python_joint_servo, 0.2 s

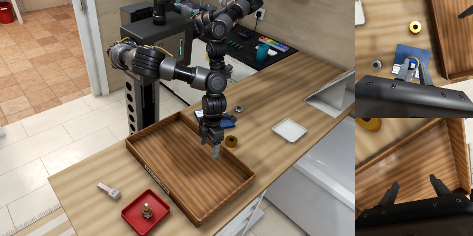R joints 117 19 -125 81 -69 20 -100, 633 -246 957, 14 -8 -99, 92 -35 15, 80. L joints 128 5 -107 118 -60 3 -4, 474 -2 1018, 38 -17 -91, -48 -88 -4, 26. Torso joints 654. Base. Camera 999 -842 1728, -51 54 -67, 70 71 5
right.servo_j([2.040, 0.340, -2.177, 1.414, -1.204, 0.345, -1.745])
right.gripper.move(0.080)
left.servo_j([2.239, 0.086, -1.870, 2.066, -1.045, 0.046, -0.071])
left.gripper.move(0.026)
torso.move(0.654)
base.move(0.000, 0.000, 0.000)

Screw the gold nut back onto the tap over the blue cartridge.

right.servo_j([2.040, 0.181, -2.212, 1.323, -1.152, 0.488, -2.033])
left.servo_j([2.240, 0.088, -1.869, 2.066, -1.045, 0.046, -0.072])
